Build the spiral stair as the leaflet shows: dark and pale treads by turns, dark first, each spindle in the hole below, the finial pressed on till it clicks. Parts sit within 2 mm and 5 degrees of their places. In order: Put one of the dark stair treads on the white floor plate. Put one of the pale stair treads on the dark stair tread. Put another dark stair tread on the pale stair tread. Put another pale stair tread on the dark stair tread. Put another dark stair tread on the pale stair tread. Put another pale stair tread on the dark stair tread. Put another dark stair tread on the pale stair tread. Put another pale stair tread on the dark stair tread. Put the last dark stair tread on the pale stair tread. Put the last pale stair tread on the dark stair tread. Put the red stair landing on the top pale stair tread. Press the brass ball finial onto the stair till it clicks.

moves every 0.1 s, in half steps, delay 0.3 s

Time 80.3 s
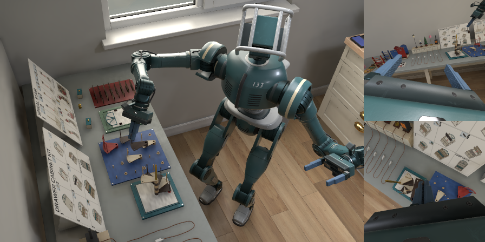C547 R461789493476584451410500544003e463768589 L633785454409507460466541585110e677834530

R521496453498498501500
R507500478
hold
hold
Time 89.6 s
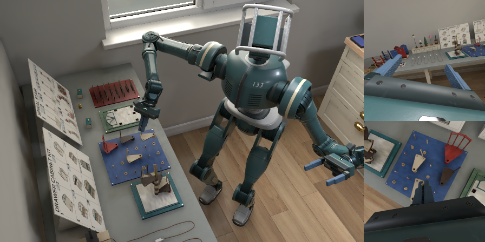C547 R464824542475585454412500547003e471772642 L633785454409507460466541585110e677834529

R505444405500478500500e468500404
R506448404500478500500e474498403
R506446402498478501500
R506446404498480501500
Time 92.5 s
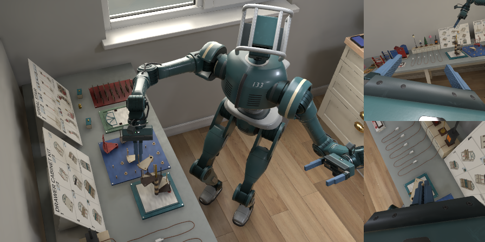C547 R471786466504585447400500491003e472765566 L633785454409507460466541585110e677834529

R507514496
R504520498
R500528500
R500534500
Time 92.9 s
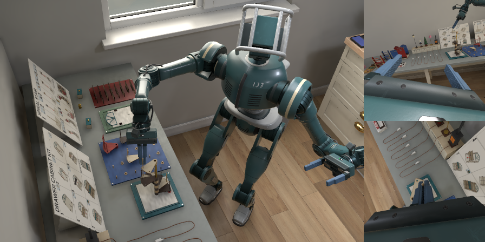C547 R474788464504585447400499491003e473766564 L633785454409507460466541585110e677834529

R500542500
R501548497
R501552497
R500550500
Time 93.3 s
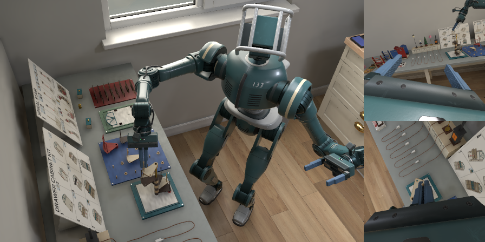C547 R474795463504585447400500491003e472769565 L633785454409507460466541585110e677834529

R498542501
R500532500
R500518500
hold
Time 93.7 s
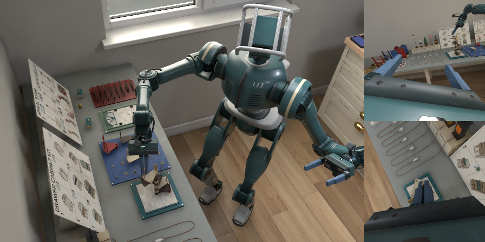C547 R474805463504585447400500491003e472774566 L633785454409507460466541585110e677834529

hold
hold
R502502499
R502504499498498501500
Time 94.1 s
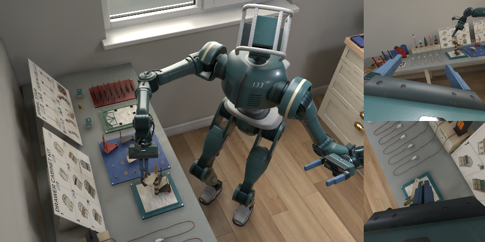C547 R474808463504585447400500491003e472776566 L633785454409507460466541585110e677834529

R500508500
R498508501
R500508500501500497500
R499506498503500496500
R499504498503500496500
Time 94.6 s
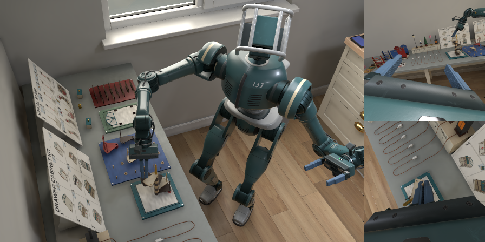C547 R474809463504584446400499490003e471776567 L633785454409507460466541585110e677834529

R500502500502500499500
hold
hold
R500502500500500500512
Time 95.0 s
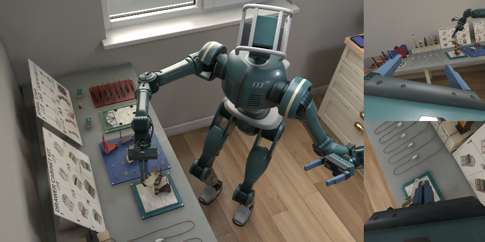C547 R474810463506585447400501490003e472777566 L633785454409507460466541585110e677834529

hold
hold
R500498500
R500490504
R498476513
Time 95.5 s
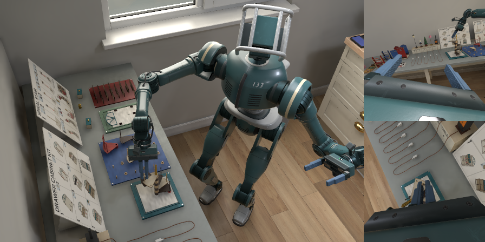C547 R474810463506585448400501490015e472777566 L633785454409507460466541585110e677834529

R494454528500504500500
R492430545500508500500
R485438566500514500500
R474476588500516500500e466484581
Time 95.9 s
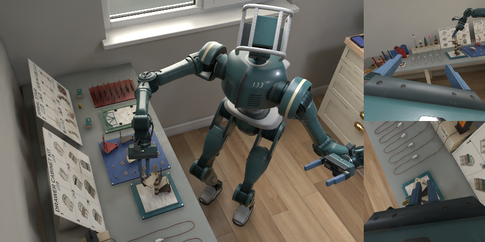C547 R474805466505585447400501492015e470775568 L633785454409507460466541585110e677834529

R464514600500518500500e468502598
R459532603500520500500
R460538604502520499500
R460536604502518499500
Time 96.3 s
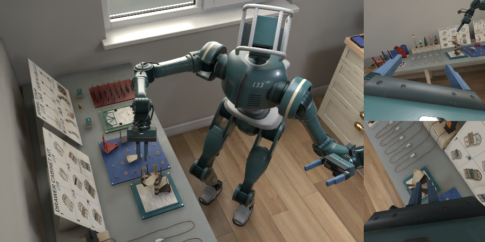C547 R468798483499585447400501503015e464772585 L633785454409507460466541585110e677834529

R460536604500518500500
R461536604500520500500
R461536602500520500500
R461536602500518500500
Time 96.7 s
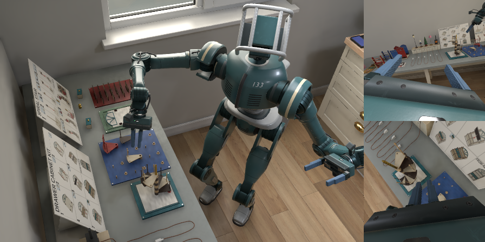C547 R461805502492585447401501515015e461775608 L633785454409507460466541585110e677834530

R460536604501518502500
R460536604501520502500
R461536602502520499500
R462538601502518499500
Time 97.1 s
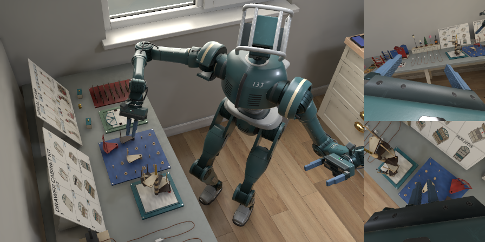C547 R453813524485584448404501529015e466774630 L633785454409507460466541585110e677834530

R464546591500518500500
R466558574501518502500
R476560549500514500500
R488552520
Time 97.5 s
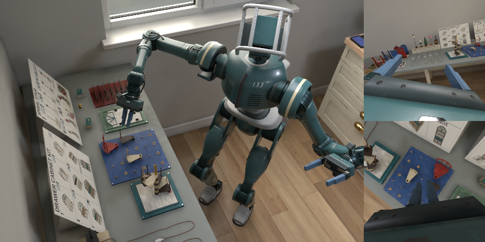C547 R444821546477584451410500543015e474770647 L633785454409507460466541585110e677834530

R495534503
R498516496
hold
hold
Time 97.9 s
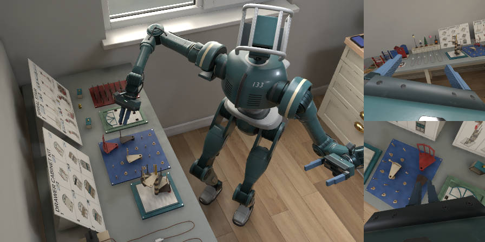C547 R440832554473584453413500550015e476769650 L633785454409507460466541585110e677834530

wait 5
R499508494
R496518488
R492530484
R488536481
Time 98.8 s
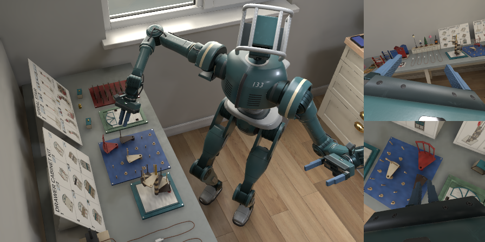C547 R440833554473584453413500550015e475770649 L633785454409507460466541585110e677834530

R491532482
R493524486
R496512493
R499504498501500502500
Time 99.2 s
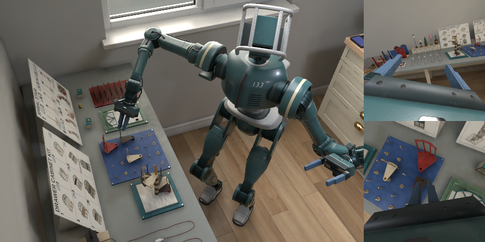C547 R438840550474584453413500550015e472772645 L633785454409507460466541585110e677834530

hold
R500500500500500500485
hold
hold
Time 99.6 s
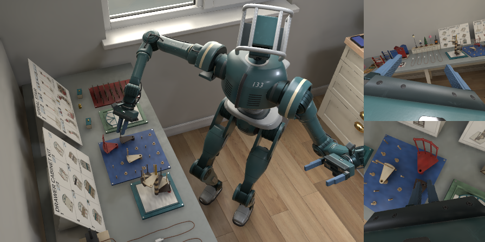C547 R437842549473584453413500550015e472773643 L633785454409507460466541585110e677834530

hold
hold
hold
hold
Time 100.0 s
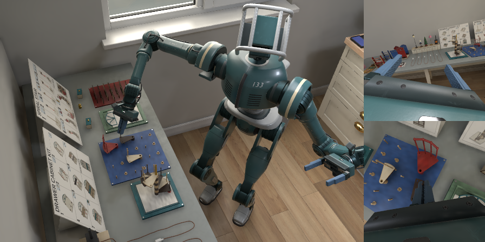C547 R437842549473584453413500550003e472773643 L633785454409507460466541585110e677834530

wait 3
R500498500
R500488500
R500474500
R499456498
R499438498
R501416497500494500500
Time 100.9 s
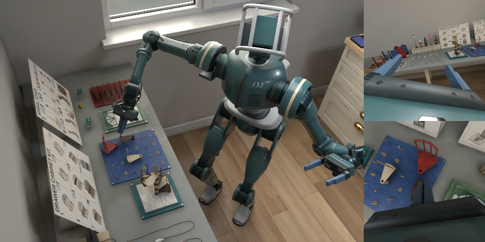C547 R437839549473584453413500550003e472773644 L633785454409507460466541585110e677834530

R506402490500486500500
R515408463500478500500
R525424435500474500500
R533442413500470500500
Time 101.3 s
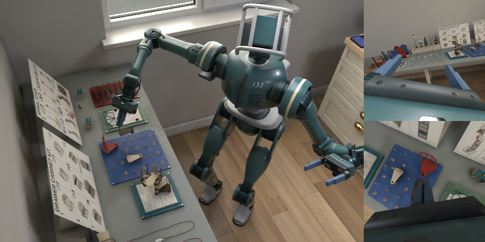C547 R438823548475584452411500546003e473771646 L633785454409507460466541585110e677834530

R536450405500470500500e462508418
R539454401500470500500e465500412
R539452401500470500500
R540454403500470500500
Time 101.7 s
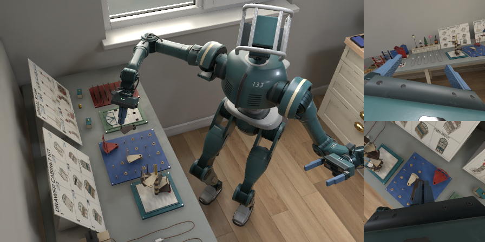C547 R444809532486584448403500526003e467773633 L633785454409507460466541585110e677834530

R538454404498470501500
R538454404498472501500
R538454404500472500500
R540456403500470500500
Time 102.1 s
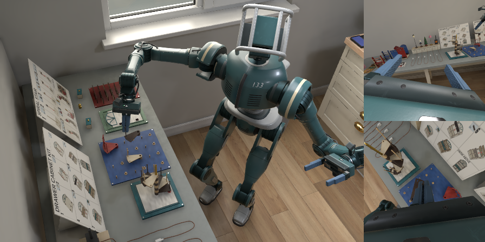C547 R452799511497584446400499504003e462772612 L633785454409507460466541585110e677834529

R540460403498470501500
R540468403498470501500
R539476398500470500500
R540486400500472500500
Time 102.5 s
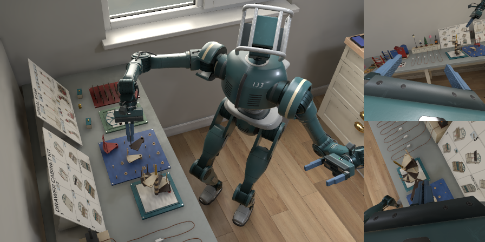C547 R461790490509584447402499482003e463769589 L633785454409507460466541585110e677834529

R539492405498474501500
R528498429498482501500
R516500453
R506502477
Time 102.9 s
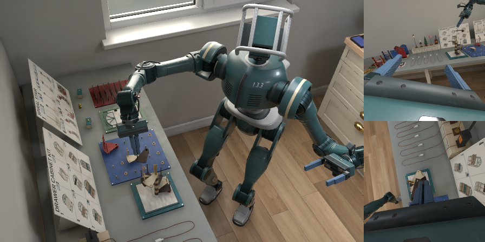C547 R469786469521584451408500461003e472765566 L633785454409507460466541585110e677834529

hold
R498500501500500500500
R498500501
hold
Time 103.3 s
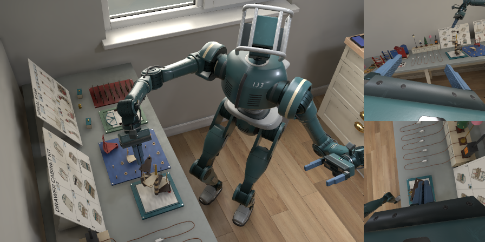C547 R472786463522584451409499458003e477764559 L633785454409507460466541585110e677834529

hold
R510500497500500500507
R520500492
R526502489
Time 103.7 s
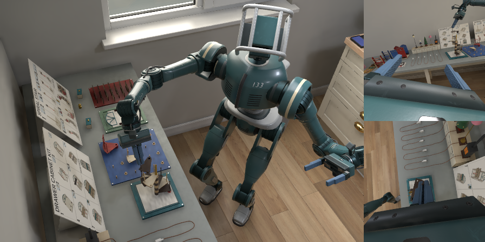C547 R472786463522584451409499458003e477764559 L633785454409507460466541585110e677834529

R524502490500500500507
R520504494
R513508495
R507514496
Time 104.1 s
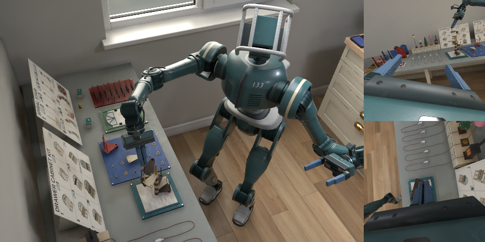C547 R477786461522584451409499458003e477764558 L633785454409507460466541585110e677834529

R504518498
R500522500
R500528500
R509532495
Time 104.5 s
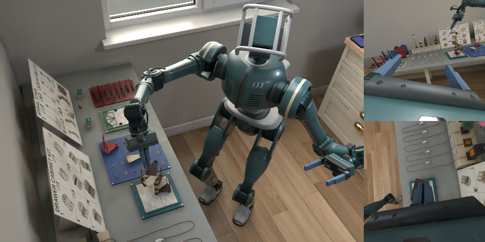C547 R478789460522584451409499458003e477765558 L633785454409507460466541585110e677834529

R514534493
R512536494
R508538498
R502534499
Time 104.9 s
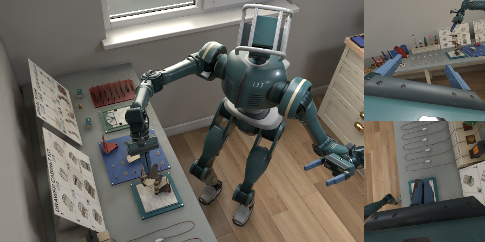C547 R480796459522584451409499458003e477769558 L633785454409507460466541585110e677834529

R500526500
R500514500
hold
hold
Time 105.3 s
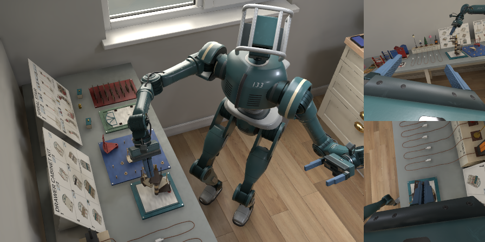C547 R481802459522584451409499458003e476773559 L633785454409507460466541585110e677834529

R500502500497500499500
R501504502495500498500
R501506502
R500508500
R499508498502500499500
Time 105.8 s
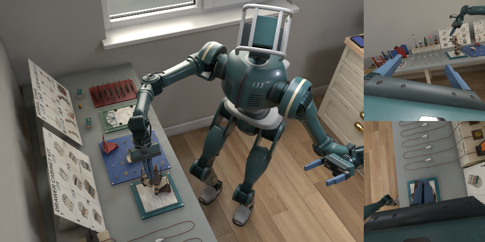C547 R481803459522584450409499458003e476774560 L633785454409507460466541585110e677834529

R499506498504500498500
R500502500504500498500
hold
hold
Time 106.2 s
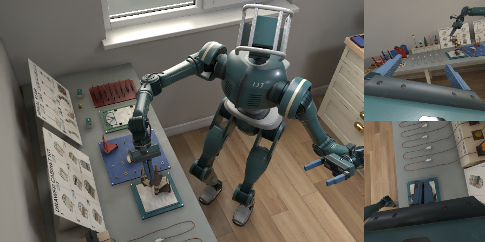C547 R480804459523583450409500458003e476774560 L633785454409507460466541585110e677834529

hold
R500502500
hold
hold
R500502500500500500512
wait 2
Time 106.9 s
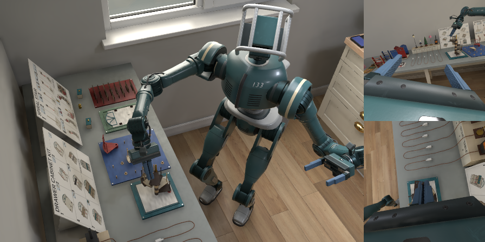C547 R481805459524584450409501458004e476774559 L633785454409507460466541585110e677834529

hold
R497492504
R495480512
R489468526500504500500
R481460541500514500500
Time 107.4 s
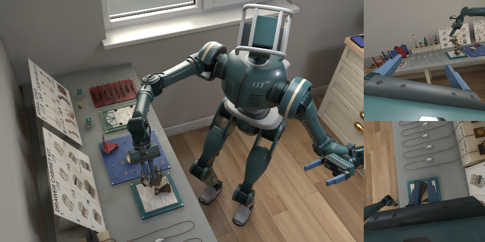C547 R481805459524584451409501458015e476774560 L633785454409507460466541585110e677834529

R474466554500524500500
R474482563500530500500
R474498568500534500500
R473510570500536500500
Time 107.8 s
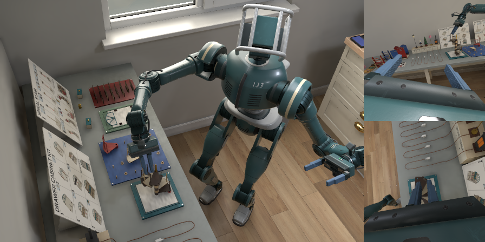C547 R477797467518584448406500467015e470772568 L633785454409507460466541585110e677834529

R473518568500536500500
R473524566502536499500e482502573
R475530565502536499500e486500568
R474534563500536500500
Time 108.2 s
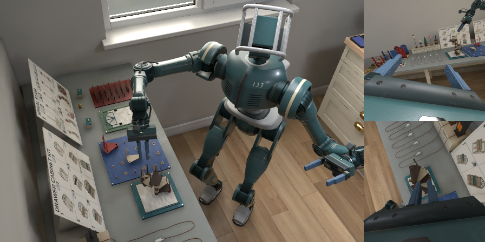C547 R472798480506583445401500489015e464773585 L633785454409507460466541585110e677834529

R476538562500536500500
R476538562502536499500
R476538562503538501500
R476538562501538502500
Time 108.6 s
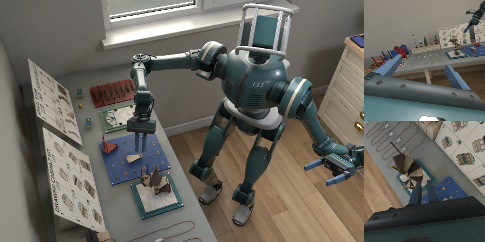C547 R466805495490583445402500519015e462774599 L633785454409507460466541585110e677834530

R475538565500536500500
R475540565500536500500
R476542562500536500500
R478544557500536500500
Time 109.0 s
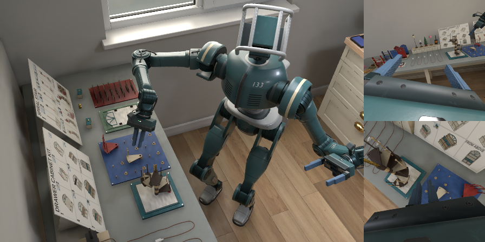C547 R461813507477583450409500542015e462776610 L633785454409507460466541585110e677834530

R478550550502536499500
R480558540502534499500
R483556524501528502500
R491544509501516502500
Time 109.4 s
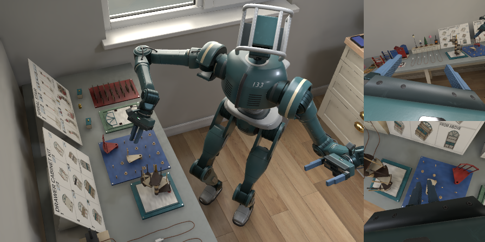C547 R456822520464583457424500565015e463778618 L633785454409507460466541585110e677834530

R497526499
R499512498
hold
R500500500
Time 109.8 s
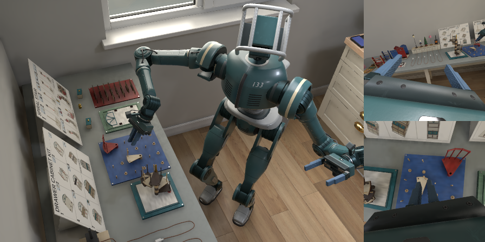C547 R453832524458583465435500576015e463781617 L633785454409507460466541585110e677834530

hold
R496504497
R493514495
R488526490
R484536486e499508485
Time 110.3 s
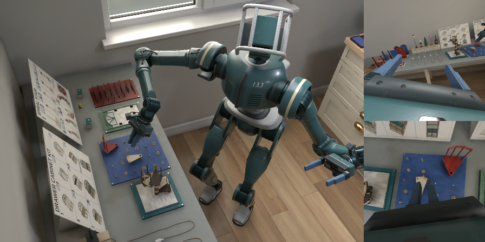C547 R453833524458583465435500576015e463781617 L633785454409507460466541585110e677834530

R481538485e498504483
R485530488e499506489
R491518491
R495508496
